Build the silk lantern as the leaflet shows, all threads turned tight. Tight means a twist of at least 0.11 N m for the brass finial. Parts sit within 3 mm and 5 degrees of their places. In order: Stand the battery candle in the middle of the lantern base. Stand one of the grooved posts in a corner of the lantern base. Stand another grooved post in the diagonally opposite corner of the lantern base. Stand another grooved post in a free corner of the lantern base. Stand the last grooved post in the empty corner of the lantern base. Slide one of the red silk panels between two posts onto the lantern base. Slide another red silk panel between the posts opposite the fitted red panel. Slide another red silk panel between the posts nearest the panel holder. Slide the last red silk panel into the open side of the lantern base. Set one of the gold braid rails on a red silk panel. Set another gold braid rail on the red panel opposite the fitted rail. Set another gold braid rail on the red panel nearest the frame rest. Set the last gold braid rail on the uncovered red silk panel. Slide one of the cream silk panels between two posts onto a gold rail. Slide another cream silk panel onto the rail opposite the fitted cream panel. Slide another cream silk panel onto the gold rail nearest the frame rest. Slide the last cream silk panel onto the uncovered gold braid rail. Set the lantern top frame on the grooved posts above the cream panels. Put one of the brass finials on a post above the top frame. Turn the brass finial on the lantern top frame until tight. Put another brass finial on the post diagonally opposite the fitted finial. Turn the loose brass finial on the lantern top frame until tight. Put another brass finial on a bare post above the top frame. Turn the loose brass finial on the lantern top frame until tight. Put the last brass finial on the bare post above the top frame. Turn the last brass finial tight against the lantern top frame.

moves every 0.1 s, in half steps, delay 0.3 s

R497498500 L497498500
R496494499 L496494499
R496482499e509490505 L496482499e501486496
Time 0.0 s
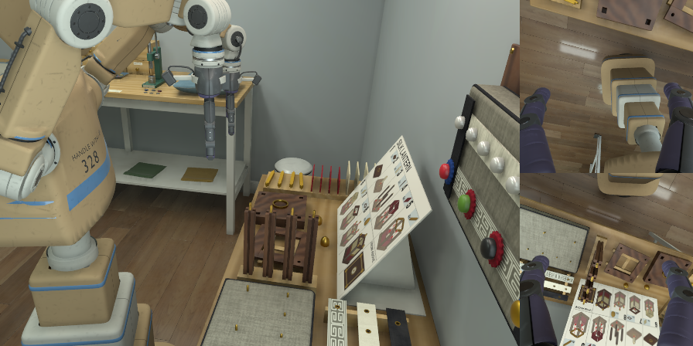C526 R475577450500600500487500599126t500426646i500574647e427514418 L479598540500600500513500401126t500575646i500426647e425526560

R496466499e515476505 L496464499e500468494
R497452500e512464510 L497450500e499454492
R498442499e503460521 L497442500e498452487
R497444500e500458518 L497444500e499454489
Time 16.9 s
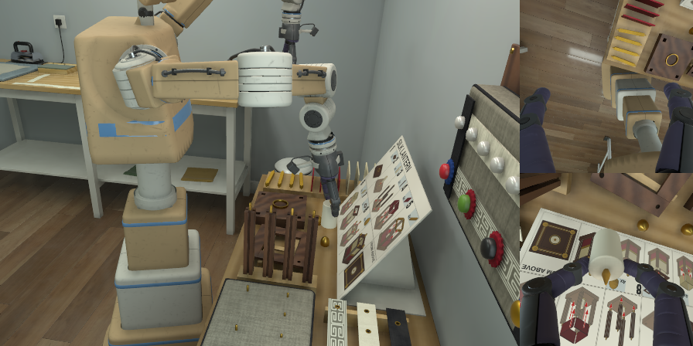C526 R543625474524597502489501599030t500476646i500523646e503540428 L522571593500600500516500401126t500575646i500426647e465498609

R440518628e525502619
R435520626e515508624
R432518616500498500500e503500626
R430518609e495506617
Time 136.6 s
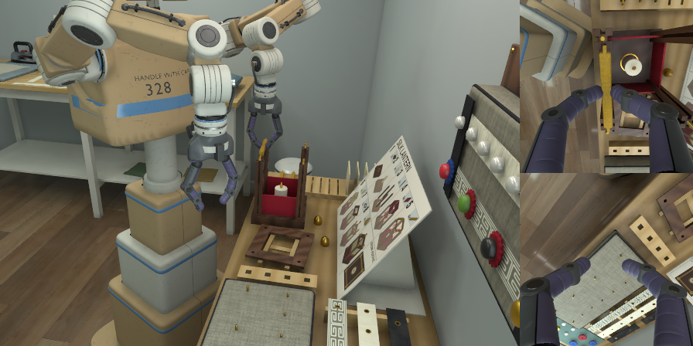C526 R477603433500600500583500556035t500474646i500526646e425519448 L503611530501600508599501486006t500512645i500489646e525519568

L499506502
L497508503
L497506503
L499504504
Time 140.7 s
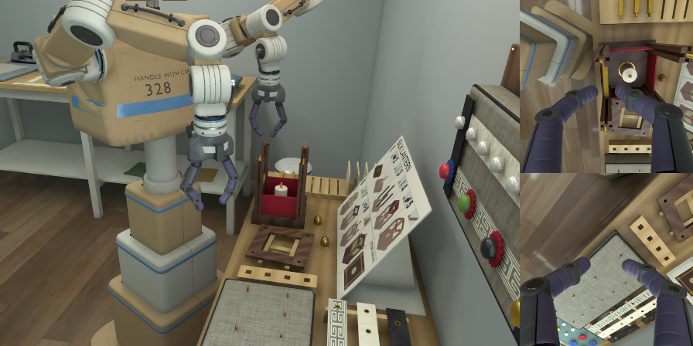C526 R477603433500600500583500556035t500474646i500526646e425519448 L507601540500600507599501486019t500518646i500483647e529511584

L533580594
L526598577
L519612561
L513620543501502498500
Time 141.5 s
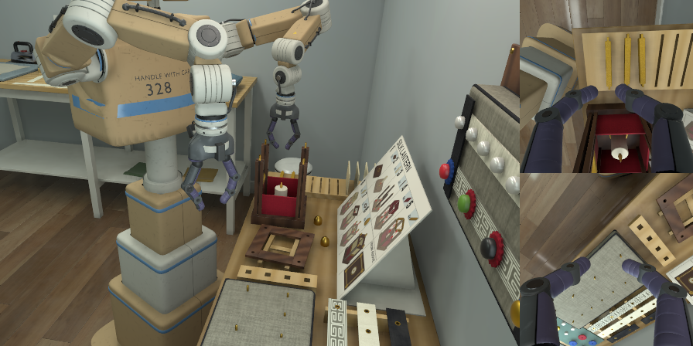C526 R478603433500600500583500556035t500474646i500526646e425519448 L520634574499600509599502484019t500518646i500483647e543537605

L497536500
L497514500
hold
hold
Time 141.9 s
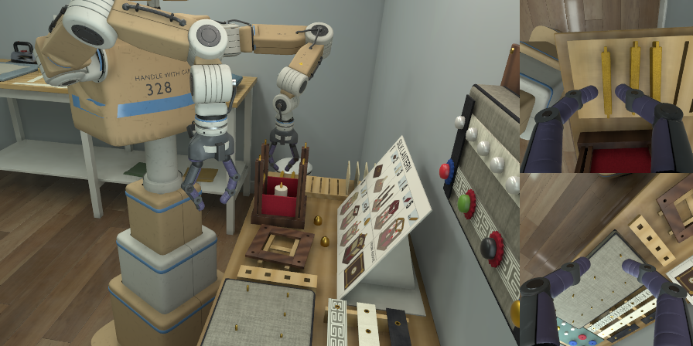C526 R478603433500600500583500556035t500474646i500526646e425519448 L521652575500600509599501484019t500518646i500483647e544551604

hold
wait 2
L495496496
hold
hold
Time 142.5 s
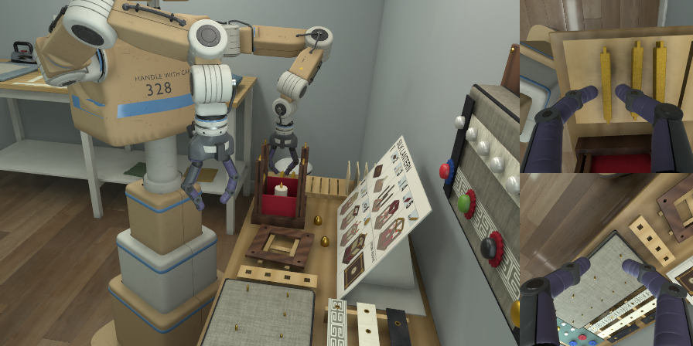C526 R478603433500600500583500556035t500474646i500526646e425519448 L521653575501600509599501484019t500518646i500483647e544552604

hold
L499504502
L500510500500502497500
L500516500
L497516500t500494500i500505500
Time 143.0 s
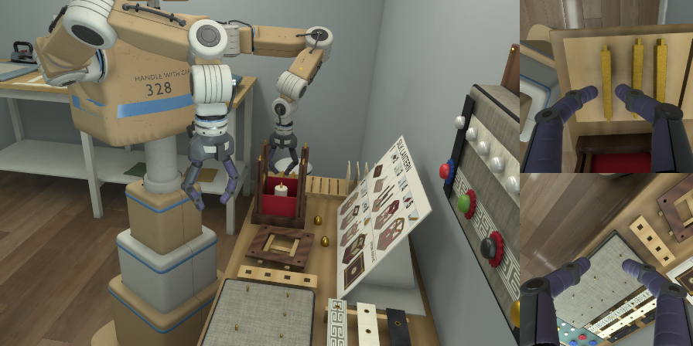C526 R478603433500600500583500556035t500474646i500526646e425519448 L520653574501600509599501484019t500518646i500483647e544552603

L497514500
L497508500t500494500i500505500
Lt500494500i500505500
Lt500497499i500504499
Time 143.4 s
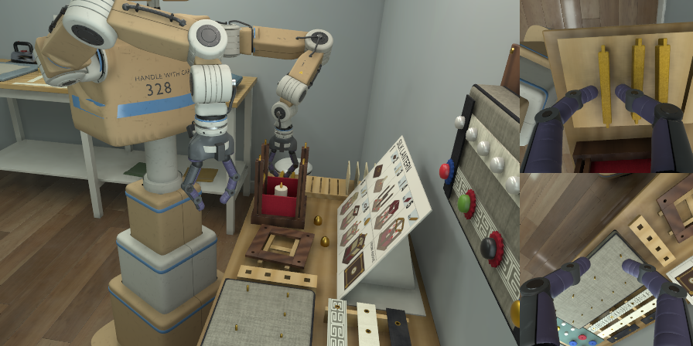C526 R478603433500600500583500556035t500474646i500526646e425519448 L521656574502600509599500483015t500516647i500484647e544555602

Lt500492496i500511495
Lt500488493i500518491
Lt500487493i500519490
Lt500487494i500519491
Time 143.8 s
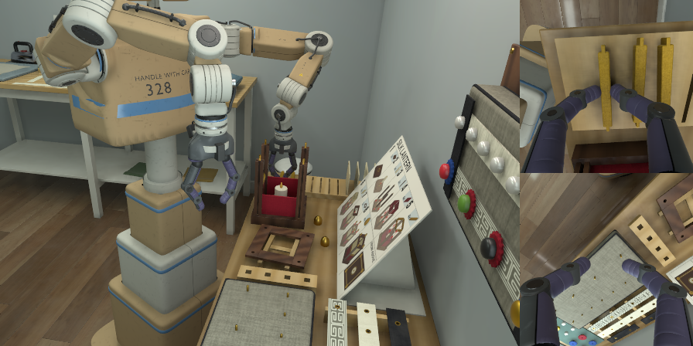C526 R477603433500600500583500556035t500474646i500526646e425519448 L521657574502600508599500483008t500512647i500487647e544555602

L497480500
L497448500
L497412495500498500500
L498384487
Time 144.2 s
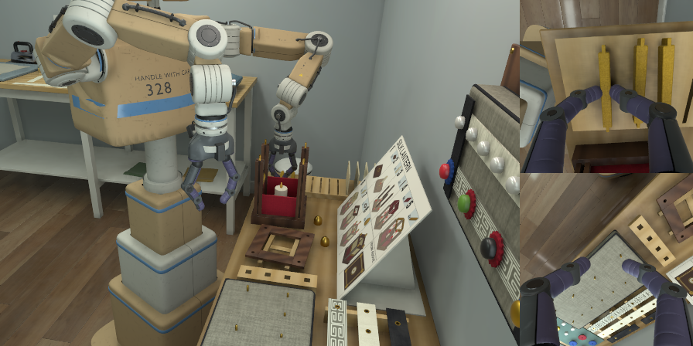C526 R478603433500600500583500556035t500474646i500526646e425519448 L521656574502600509599500483006t500511646i500488646e544554603

L495374466e492408491
L491376440502498501500e480398459
L489396414e471404433
L492414393502498501500e465426418
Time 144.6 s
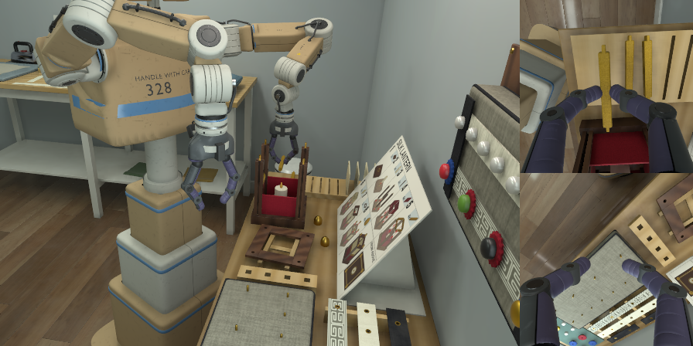C526 R478603433500600500583500556035t500474646i500526646e425519448 L520635571502600508599499484006t500511646i500488646e543539604

L504426382e463448413
L522432382500498500500e455448417
L541440393e455456427
L555446405e458472432
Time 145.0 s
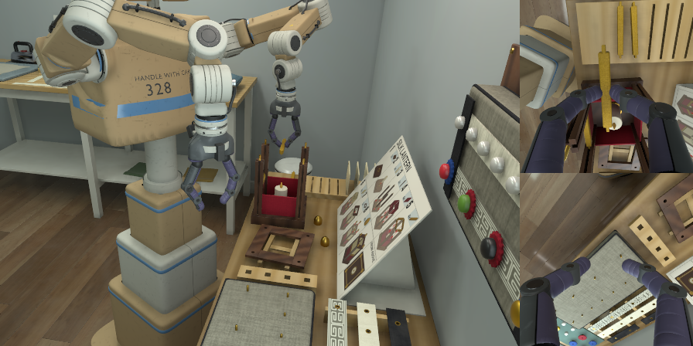C526 R477603433500600500583500556035t500474646i500526646e425519448 L520616550501600509599500485006t500511646i500488646e537523589

L553462422497498500500e467492440
L541484446
L527504465
L512524486
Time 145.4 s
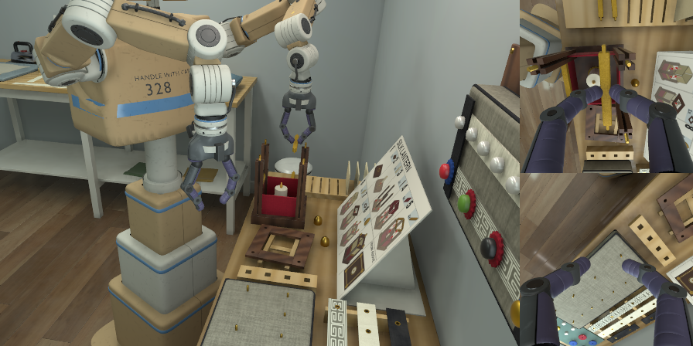C526 R477603433500600500583500556035t500474646i500526646e425519448 L530606530500600509599501486006t500511646i500488646e528516575

L503528500
L500516503
hold
L497498503
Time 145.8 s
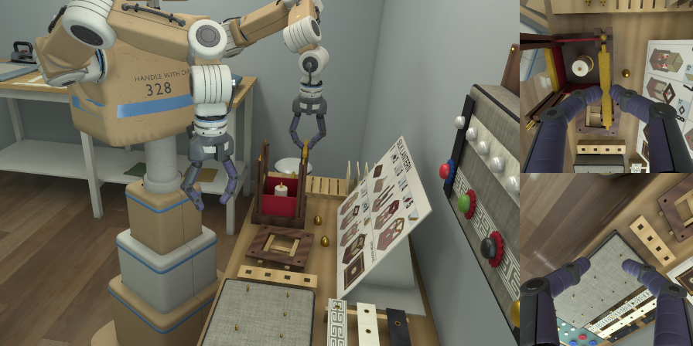C526 R477603433500600500583500556035t500474646i500526646e425519448 L533610525500600508599501487006t500511646i500488646e527520571

hold
hold
L496500505496500502500
L495504506495500503500
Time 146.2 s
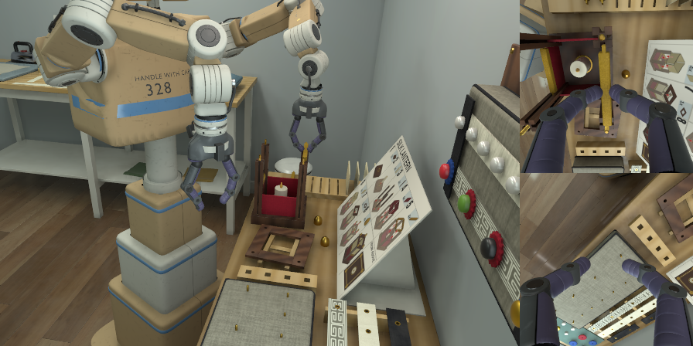C526 R477603433500600500583500556035t500474646i500526646e425519448 L533610525501600508599500487006t500511646i500488646e528520571

L496506505
L497506503
L499506502
L497508503
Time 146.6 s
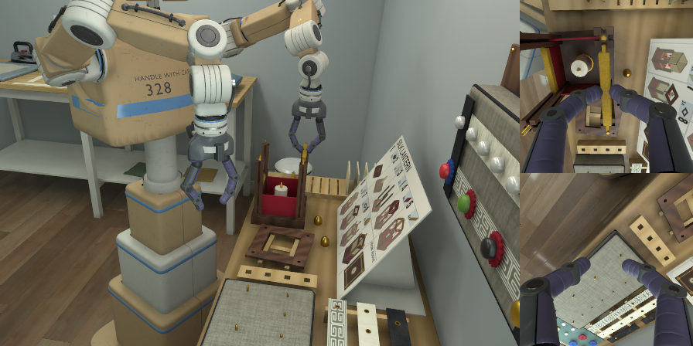C526 R477603433500600500583500556035t500474646i500526646e425519448 L533611526499600506599501487006t500511646i500488646e529521573

L497508503
L497504503
hold
hold
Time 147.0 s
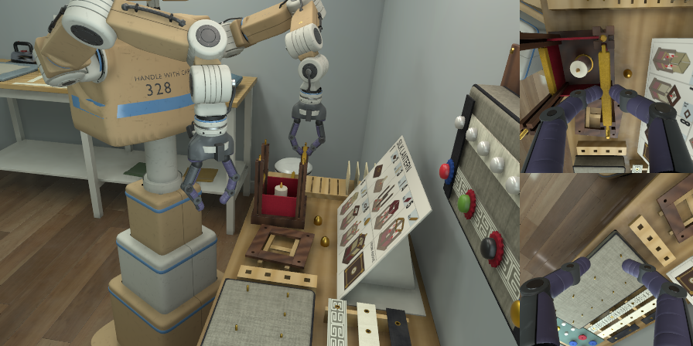C526 R477603433500600500583500556035t500474646i500526646e425519448 L533613526499600506599501487006t500511646i500488646e530522572

hold
hold
L497498503
L499498504
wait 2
L497498503
hold
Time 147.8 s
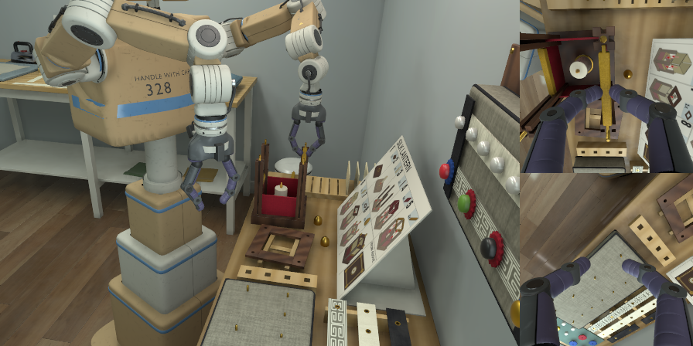C526 R477603433500600500583500556035t500474646i500526646e425519448 L533614526499600506599502487006t500511646i500488646e530522573

L497508503
L497528503
L499550502
L497566500
L497572500
L497572503497500500500
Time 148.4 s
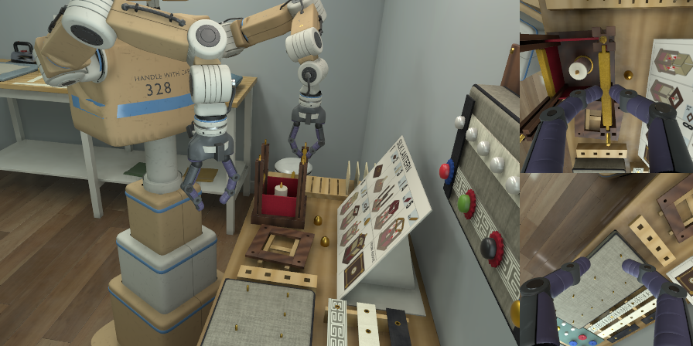C526 R477603433500600500583500556035t500474646i500526646e425519448 L533618526499600506599502487006t500511646i500488646e531526572

L497562503
L497546503
L499526502t500494497i500510496
Lt500499500i500501500
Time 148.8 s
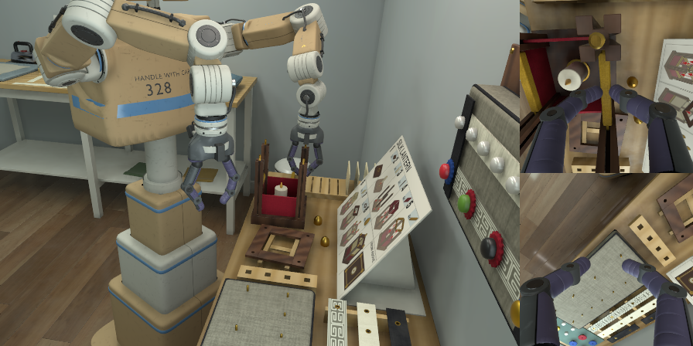C526 R477603433500600500583500556035t500474646i500526646e425519448 L533633526499600506599502487006t500511646i500488646e533536569

Lt500502500i500498500
Lt500504500i500496500
hold
Li500497500
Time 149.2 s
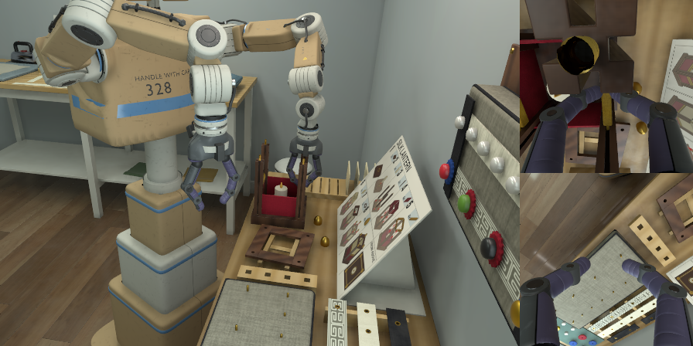C526 R477603433500600500583500556035t500474646i500526646e425519448 L533638526499600505599502487009t500512646i500487646e533538569

Lt500502500
Lt500502500
hold
hold
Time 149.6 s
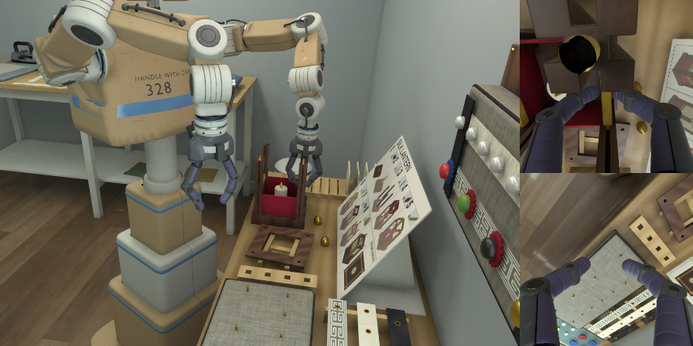C526 R477603433500600500583500556035t500474646i500526646e425519448 L533638526499600505599502487017t500517646i500483646e533538569

hold
L497464503
L497428503i500501500e492450509
L498390506t500496499i500506498
L495374515500500500500t500500501i500501500
L494372532t500496499i500506498
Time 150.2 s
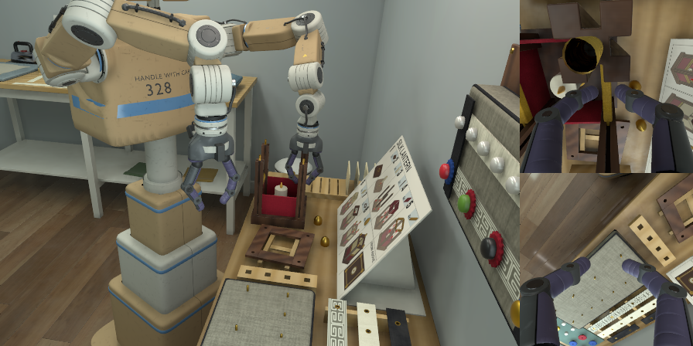C526 R478603433500600500583500556035t500474646i500526646e425519448 L533632526499600505599502486018t500518646i500483646e533533570

L492386556499500502500t500501500i500498501
L488424585499500502500
L486462609t500501501e515472602
L486510615500502500500
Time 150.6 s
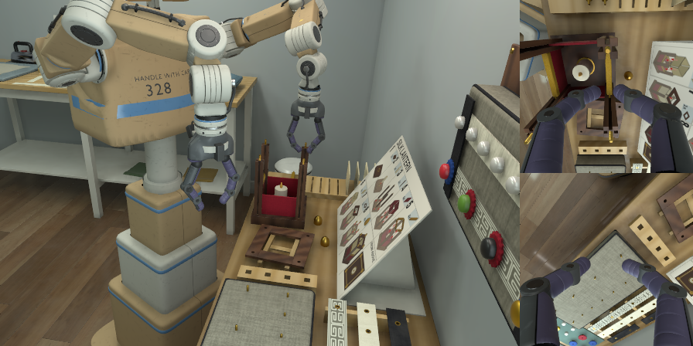C526 R477603433500600500583500556035t500474646i500526646e425519448 L532607531499600503599501486011t500515645i500487645e531518581

L486550606
L487590583500500500500
L491614560500500500500
L493628536
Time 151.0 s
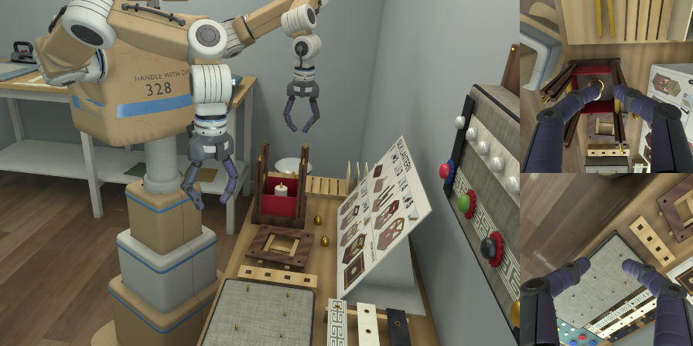C526 R477603433500600500583500556035t500474646i500526646e425519448 L530607553500600502599500486015t500516646i500485646e536517601

L493630523497500500500e528600495
L494622513e522606495
L495608506e515596495
Re506504502 L496582502e506572490
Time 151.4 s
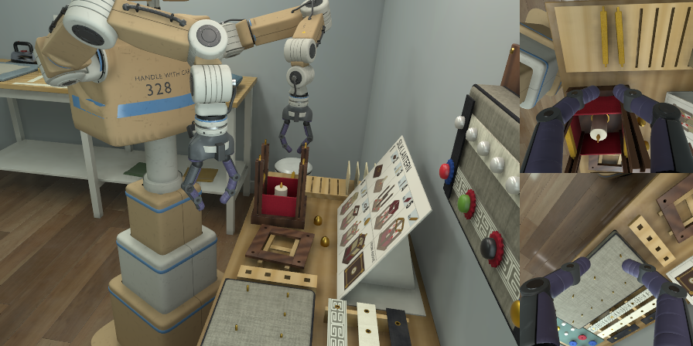C526 R478603433500600500583500556035t500474646i500526646e425519448 L529633562499600502599501486015t500516646i500484646e542534604

L497554500497502497500e504542493
L498526499e500518494
L498506499498500499500e500508497
hold
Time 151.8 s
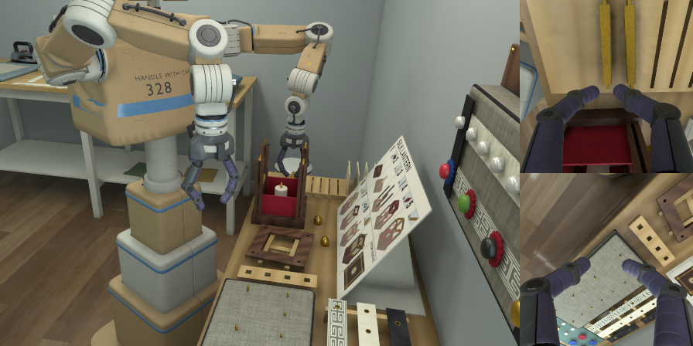C526 R478603433500600500583500556035t500474646i500526646e425519448 L528652563499600501599501485015t500516646i500484646e544550603

hold
hold
hold
hold
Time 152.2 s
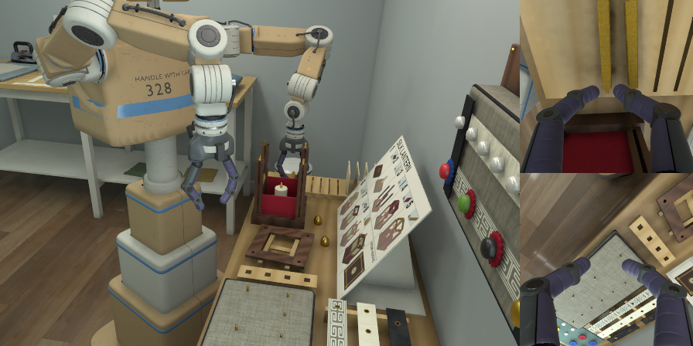C526 R478603433500600500583500556035t500474646i500526646e425519448 L528653563500600500599500485015t500516646i500484646e544551603

L498496499
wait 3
L497502500
L497510500
L497516503
L497516503t500494500i500505500
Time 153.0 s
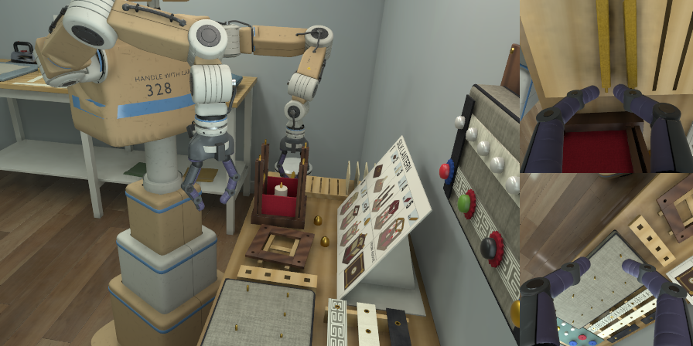C526 R478603433500600500583500556035t500474646i500526646e425519448 L529653562500600500599500485015t500516646i500484646e544551603

L497514500
L498508499t500494500
L497504500t500496498i500504498
Lt500490495i500515493
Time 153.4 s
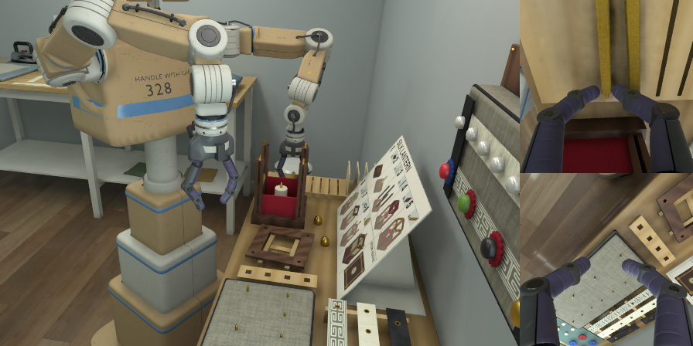C526 R478603433500600500583500556035t500474646i500526646e425519448 L529657562500600500599500485009t500512647i500487647e544553602

Lt500483491i500525487
Lt500481490i500527485
L497496500i500527486
L494482500
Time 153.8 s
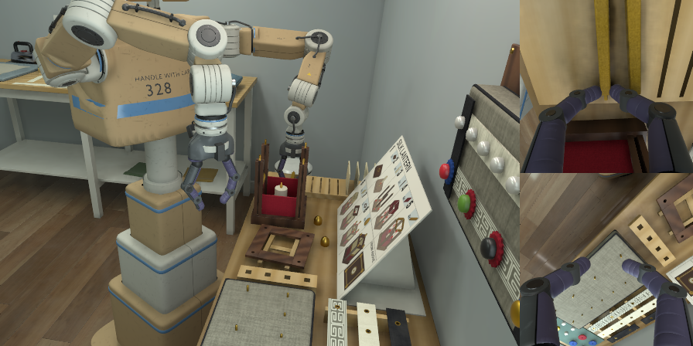C526 R478603433500600500583500556035t500474646i500526646e425519448 L529657562500600500599500485006t500511646i500488646e544554602

L492468501
L483476499500502500500
L476492498
L477512499
L484522500t500486494i500521491
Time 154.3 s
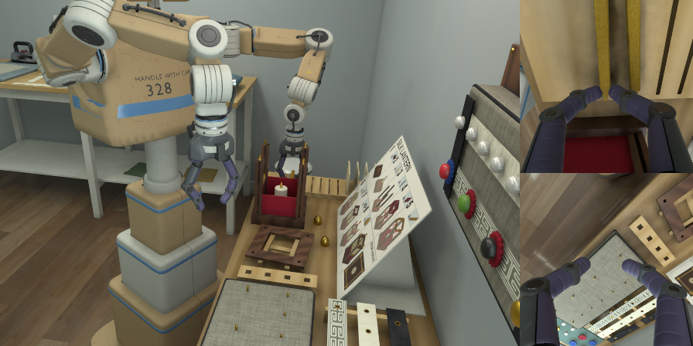C526 R478603433500600500583500556035t500474646i500526646e425519448 L528654562500600500599500485006t500510645i500488646e544551602

L492518501t500495498i500507497
Lt500501500i500499500
Lt500503500i500498500
hold
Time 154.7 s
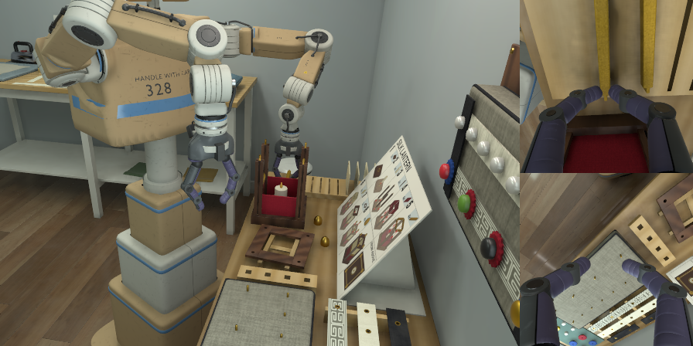C526 R477603433500600500583500556035t500474646i500526646e425519448 L524657562500600500599500484006t500511646i500488646e544554600

hold
hold
hold
L497476500
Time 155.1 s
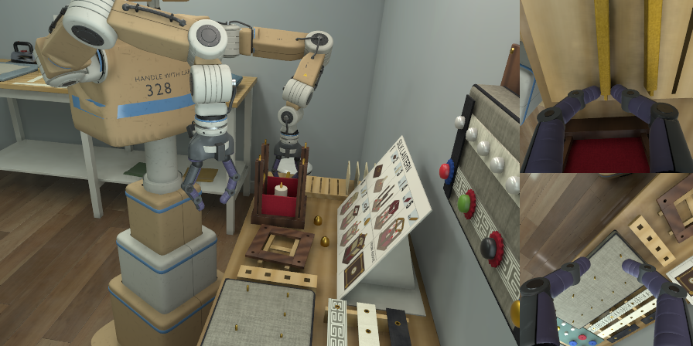C526 R477603433500600500583500556035t500474646i500526646e425519448 L524657562500600500599500484012t500514646i500486646e544555600

L499456504501502498500t500501500i500498500
L502452520506502500500
L503466537510500498500t500503500
L504482548511500499500t500503500e500482513
L504498551510500498500i500499500
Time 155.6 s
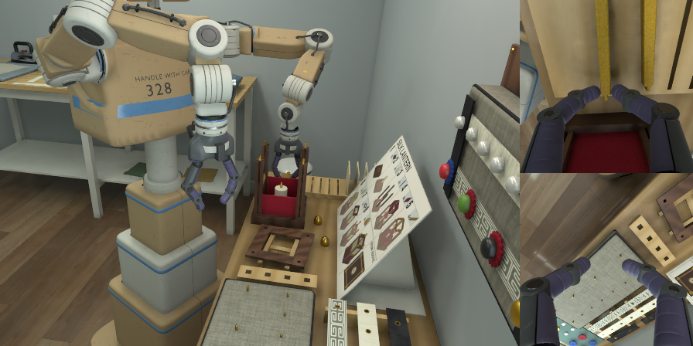C526 R478603433500600500583500556035t500474646i500526646e425519448 L524652563500600500599500484013t500514646i500485646e544550602

L504514535507500498500
L500522518t500501500
L498514506503500500500
L499504502
